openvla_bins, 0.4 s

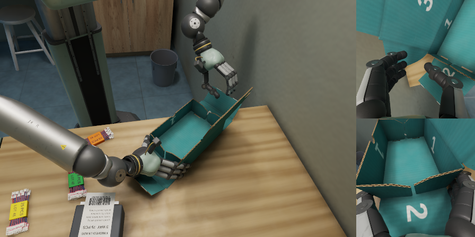R -34 120 785, 59 -7 81, 67 60 -44, 126, tips 0 -90 134, 23 79 143, 0 78 144, -23 78 143. L 152 -92 791, 45 88 16, -72 25 65, 35, tips 0 27 145, 23 -26 146, 0 -26 147, -23 -27 147. Base. Camera 1515, 9 -63 -77

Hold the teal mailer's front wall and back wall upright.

128 128 128 128 128 128 254 128 128 128 128 128 128 128 128 128 128 128 128 122 101 180 87 42 107 72 128 128 128 128 128 128 128 128 128 128 128 128 128 128 128
